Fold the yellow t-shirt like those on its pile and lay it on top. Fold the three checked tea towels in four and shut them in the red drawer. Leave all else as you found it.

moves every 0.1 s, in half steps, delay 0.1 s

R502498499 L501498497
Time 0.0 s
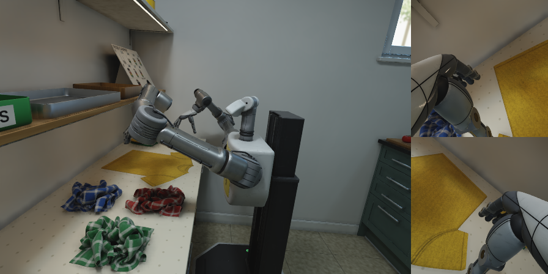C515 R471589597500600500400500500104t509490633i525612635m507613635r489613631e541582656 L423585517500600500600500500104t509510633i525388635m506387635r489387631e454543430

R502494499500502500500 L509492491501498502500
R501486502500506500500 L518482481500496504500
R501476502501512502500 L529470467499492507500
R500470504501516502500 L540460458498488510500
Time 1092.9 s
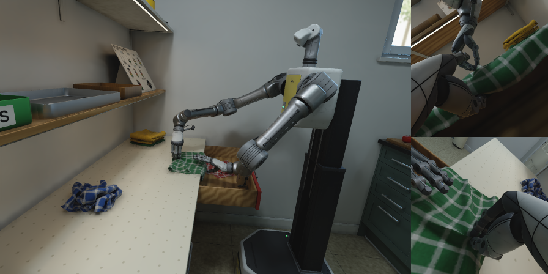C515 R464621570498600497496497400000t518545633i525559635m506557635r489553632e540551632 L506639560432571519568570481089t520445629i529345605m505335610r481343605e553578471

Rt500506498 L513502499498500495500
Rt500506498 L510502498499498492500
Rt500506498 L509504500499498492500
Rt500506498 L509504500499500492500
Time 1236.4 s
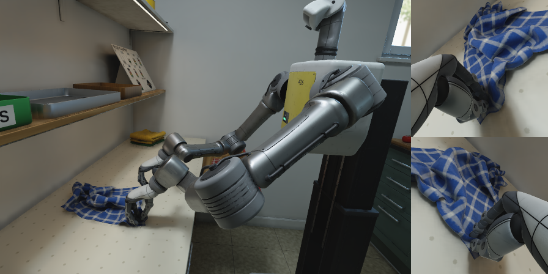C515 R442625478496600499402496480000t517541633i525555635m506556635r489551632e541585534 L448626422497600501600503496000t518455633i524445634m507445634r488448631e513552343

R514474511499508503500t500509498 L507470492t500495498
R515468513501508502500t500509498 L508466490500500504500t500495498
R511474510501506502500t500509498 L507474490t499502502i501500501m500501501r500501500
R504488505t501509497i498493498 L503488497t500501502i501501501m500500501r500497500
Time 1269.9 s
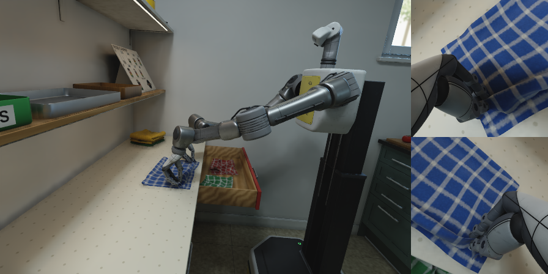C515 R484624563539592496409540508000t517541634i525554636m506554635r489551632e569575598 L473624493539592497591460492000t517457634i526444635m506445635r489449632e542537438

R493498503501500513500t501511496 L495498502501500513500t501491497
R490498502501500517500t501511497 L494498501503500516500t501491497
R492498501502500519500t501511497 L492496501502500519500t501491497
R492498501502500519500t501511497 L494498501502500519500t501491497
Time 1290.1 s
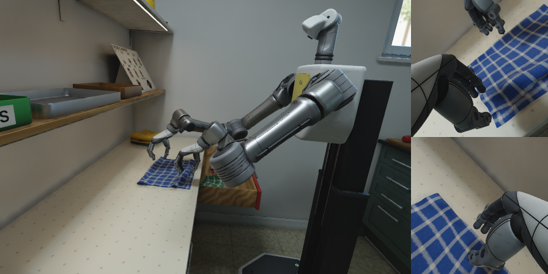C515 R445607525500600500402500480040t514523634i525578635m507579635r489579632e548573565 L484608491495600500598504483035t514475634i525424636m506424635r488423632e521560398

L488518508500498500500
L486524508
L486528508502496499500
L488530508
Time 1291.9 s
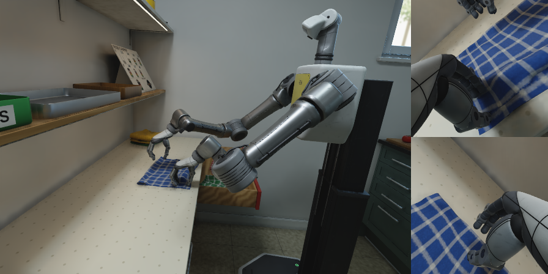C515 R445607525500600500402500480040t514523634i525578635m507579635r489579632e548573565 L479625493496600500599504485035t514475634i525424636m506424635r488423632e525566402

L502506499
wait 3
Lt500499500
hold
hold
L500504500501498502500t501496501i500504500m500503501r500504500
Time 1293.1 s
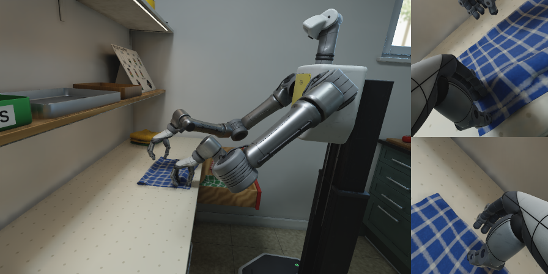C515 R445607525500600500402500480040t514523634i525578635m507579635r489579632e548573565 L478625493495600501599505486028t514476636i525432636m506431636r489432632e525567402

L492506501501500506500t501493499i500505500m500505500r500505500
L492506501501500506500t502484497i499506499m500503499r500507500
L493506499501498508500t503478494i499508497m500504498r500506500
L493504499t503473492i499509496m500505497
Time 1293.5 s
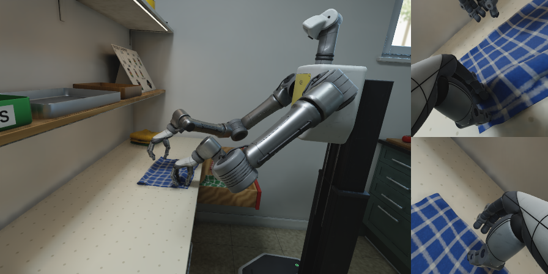C515 R445607525500600500402500480040t514523634i525578635m507579635r489579632e548573565 L477625493492600501599508486013t515468635i524440635m506438635r489440632e525567403

L496502502501500506500t502483494m500504498r500503499
L499500503t500491497
L502502499502500504500t500493498i499503499
L502502499t500494498m500501500
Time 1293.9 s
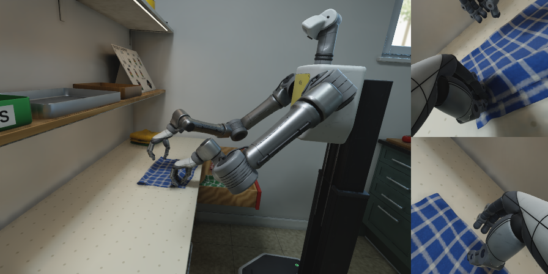C515 R445607525500600500402500480040t514523634i525578635m507579635r489579632e548573565 L475626494488599502598512486000t518453631i525443633m506441633r489443631e526568403

Lt500495498i499504499
Lt499497499i499503499
Lt499498500r500501500
Lt499499501i500502500m500500501
Lt499498499
Lt500496499i500503499m500501500r500501500
Lt500495499i499504499m500502500
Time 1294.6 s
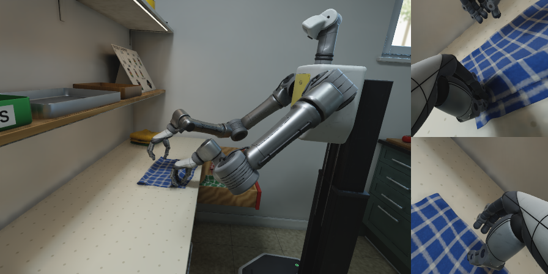C515 R445607525500600500402500480040t514523634i525578635m507579635r489579632e548573565 L475626494488599502598513486000t518454632i524443634m506442634r489444631e526568403

Lt500495499r500501500
Lt500495498
Lt500494498i499505498m500502499r500502500
Lt500494498
Lt500494498
L502502499t500495498
L502498499t500495498
L502496499t500495498
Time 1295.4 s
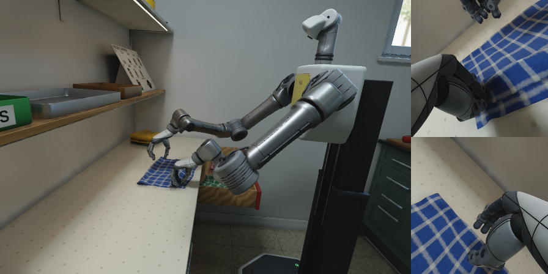C515 R445607525500600500402500480040t514523634i525578635m507579635r489579632e548573565 L475626494488599502598513486000t518453633i524444634m506442634r489447631e526568403

L502494499t500495498
L502488499t500495498
L502484499t500494498
L502484499t500495498
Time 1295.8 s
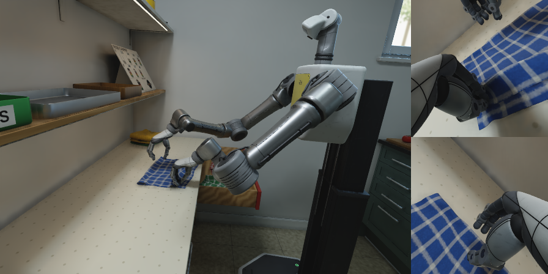C515 R445607525500600500402500480040t514523634i525578635m507579635r489579632e548573565 L475624493488599502598513486000t518454632i524444634m506442634r489447631e526568402

L503486501t500494498
L503490501t500494498
L502494499t500494498
L500496500t500494498
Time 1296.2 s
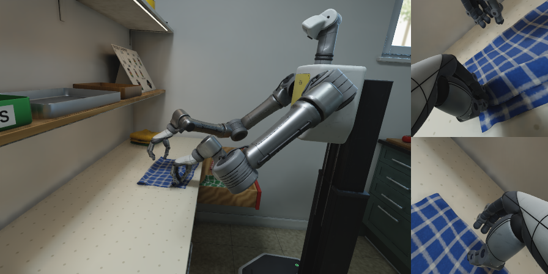C515 R445607525500600500402500480040t514523634i525578635m507579635r489579632e548573565 L475622494488599502598512486000t518454633i524443634m506442634r489447631e525567402

Lt500494498
L502498499t500494498
Lt500494498
Lt500494498
Lt500495498m500502500r500499500
L504494500t499502500i500497500m500496501r500492501
L504490500t497516501i501485501m500485501r500485501
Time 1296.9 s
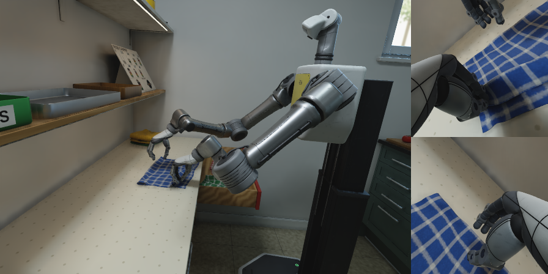C515 R445607525500600500402500480040t514523634i525578635m507579635r489579632e548573565 L475622493488599502598512486000t518454633i524443634m506442634r489447631e525567402

L504486500498500496500t496525502i502477502m500477501r500474501
L503486501499498494500t496523501i500479501r500482500
L500486500499498492500i500488500m500489500r500490499
L497486499499498492500r500494499
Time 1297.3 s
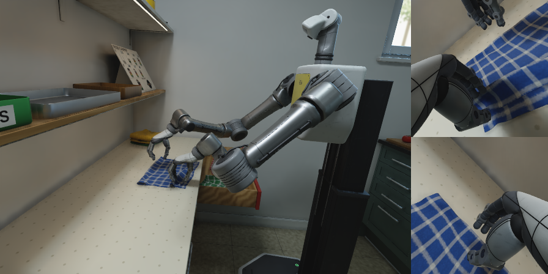C515 R445607525500600500402500480040t514523634i525578635m507579635r489579632e548573565 L476619494490599502599510487038t514476634i525422636m506422636r489423632e524566402

L496488500499498492500
L494490501499498492500
L493492499499500492500
L493494499499500492500e485484507
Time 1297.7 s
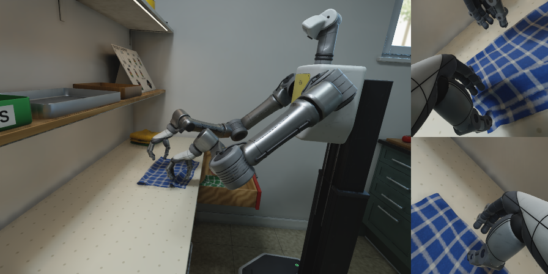C515 R445607525500600500402500480040t514523634i525578635m507579635r489579632e548573565 L475617493496600501599504488047t513481634i525418636m506418635r488417631e522564403

L493494499
L494496501499498498500
hold
hold
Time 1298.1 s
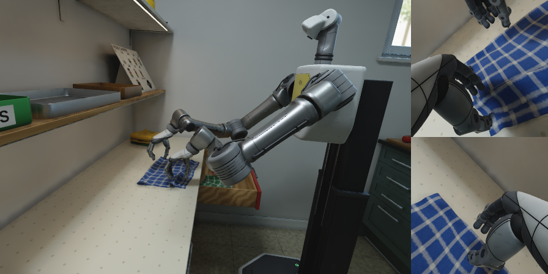C515 R445607525500600500402500480040t514523634i525578635m507579635r489579632e548573565 L473617493501600500599499489047t513481634i525418636m506418635r488417631e521562404

L502498499500500500500
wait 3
L502504499
L502510499
L502518499
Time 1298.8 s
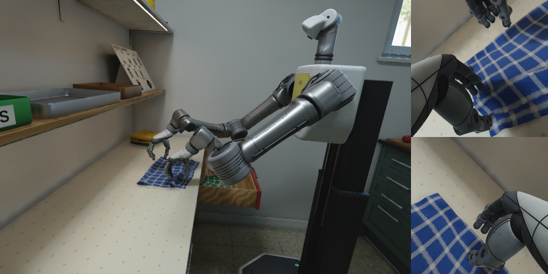C515 R445607525500600500402500480040t514523634i525578635m507579635r489579632e548573565 L473617493501600500599499489047t513481634i525418636m506418635r488417631e521562404

L502522499
L502522499
L503520501
L501516502
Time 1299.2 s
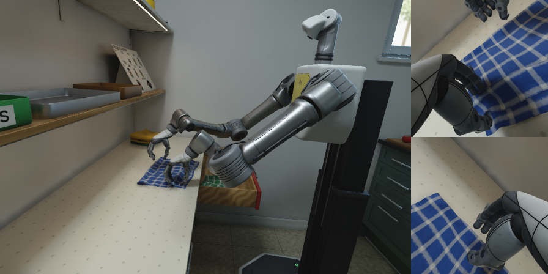C515 R445607525500600500402500480040t514523634i525578635m507579635r489579632e548573565 L473622493501600500599499489047t513481634i525418636m506418635r488417631e522564405

L502512499
L501510497
hold
hold
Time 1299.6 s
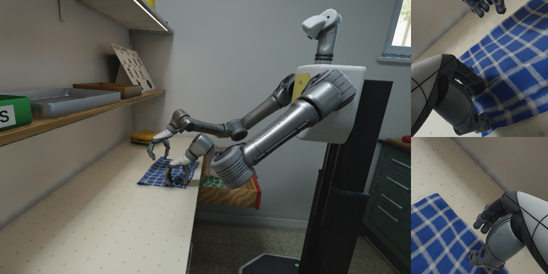C515 R445607525500600500402500480040t514523634i525578635m507579635r489579632e548573565 L473625493501600500599499489047t513481634i525418636m506417635r488417631e523565405

hold
hold
L503502501
L503504501
L502506499
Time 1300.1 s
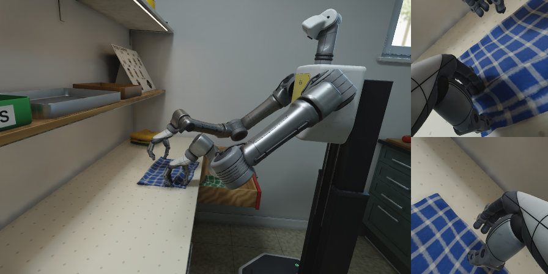C515 R445607525500600500402500480040t514523634i525578635m507579635r489579632e548573565 L472625493501600500599499489047t513481634i525418636m506418635r488417631e523565405

L502508499
hold
hold
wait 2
Li499499500
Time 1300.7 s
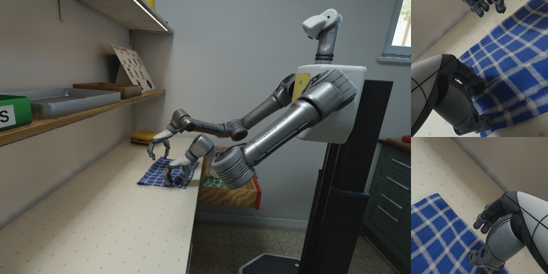C515 R445607525500600500402500480040t514523634i525578635m507579635r489579632e548573565 L472625493500600500599500489046t513481634i525418635m506418635r488417631e523566405

hold
Lm501499501
L504504498i500499500
Lt500498500i500502500m501501501r500502500
Lt501495500i500506500m500505500r500505500
Lt501491500i500509500m500508500r500509500
Lt502490500i500511500m500511500r500510500
Lt502490500i500513499m500512500r500511500
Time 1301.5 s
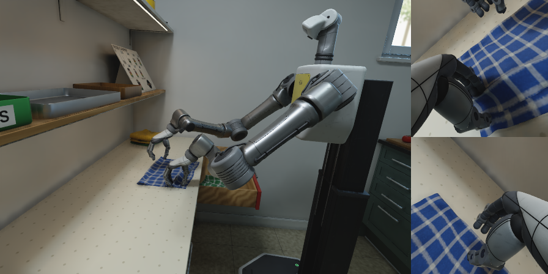C515 R445607525500600500402500480040t514523634i525578635m507579635r489579632e548573565 L472625493500600500599500489036t514475634i525422636m507422635r488424631e523566405

L506506499t502490500i500511499m500512500r500511500
Lt501491501i500499500m500511500r500505500
Lt500498499i499503499m500502499r500503500
Lt501491497i499509498m499505498r500504500
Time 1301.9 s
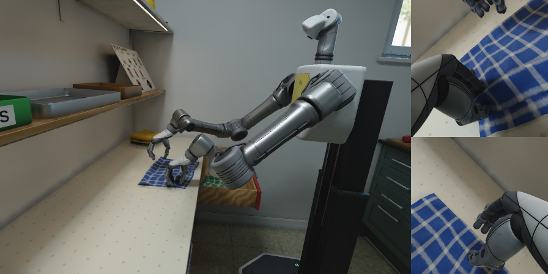C515 R445607525500600500402500480040t514523634i525578635m507579635r489579632e548573565 L472625493500600500599500489016t516463635i525430636m507432636r489435631e523566405

Lt501485494i499515496m499508497r500505500
Lt501487495i499512497
Lt500492497
Lt499494498
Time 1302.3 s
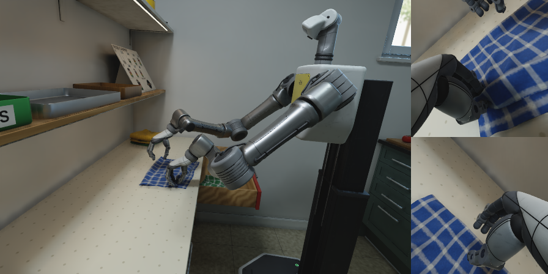C515 R445607525500600500402500480040t514523634i525578635m507579635r489579632e548573565 L472625493500600500599500489001t518455631i524439634m506436634r489440631e523566405

Lt500494498
L506506499t500493497r500501500
Lt500493497
Lt500493498
Lt500493498
Lt500493498
Lt500493497i499507498m500505499
Lt500493497r500501500
L504506498t500494498
Lt500495498i499506498m500504499
Lt500495499i499505499
Lt499496499
Lt500496499
Lt500495498r500501500
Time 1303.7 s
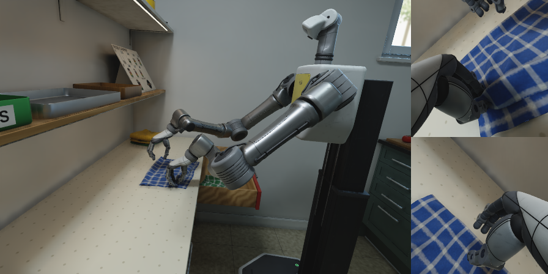C515 R445607525500600500402500480040t514523634i525578635m507579635r489579632e548573565 L472625493500600500599500489001t518456632i524440635m506436634r489442631e523566405

Lt500495498
L502498499500500500500t500496499
L504498498t500496499i500504499
L505498498499500498500t500496499
L506492499t500495499m500503500
L504484500t500495498i499505498r500501500
